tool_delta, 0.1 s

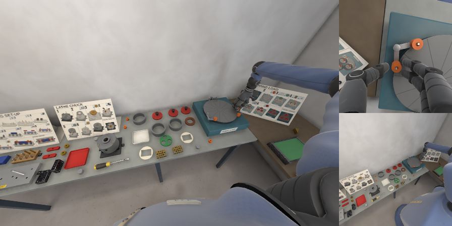R 620 705 740, -1 100 -3, -95 -2 -31, 30, tips 0 -27 177, 15 26 179, -15 25 178. Base. Head -12 46. Camera 848, 0 72 69, 100 1 0

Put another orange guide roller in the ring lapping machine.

R501501483500500500501t500500500i500501500m500501500 B500500500 E501500
